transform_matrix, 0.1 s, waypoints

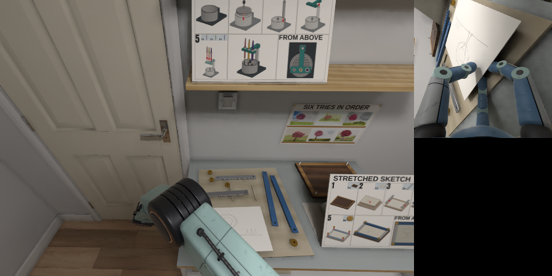R 383 225 27, 4 -84 -53, -1 53 -85, 24, tips 0 -21 146, 17 8 146, -17 9 146. Base. Camera 55 211 771, 78 1 -63, 1 -100 0
matrix: -0.999 -0.013 0.042 0.383 -0.042 0.534 -0.844 0.225 -0.011 -0.845 -0.534 0.027; gripper: 0.024; thumb: 0.000 -0.021 0.146; index: 0.017 0.008 0.146; middle: -0.017 0.009 0.146
base: 0.000 0.000 0.000

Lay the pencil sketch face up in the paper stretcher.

matrix: -0.999 -0.021 0.036 0.384 -0.041 0.533 -0.845 0.224 -0.001 -0.846 -0.533 0.025; gripper: 0.018; thumb: 0.000 -0.016 0.146; index: 0.014 0.009 0.147; middle: -0.013 0.008 0.147
base: 0.000 0.000 0.001
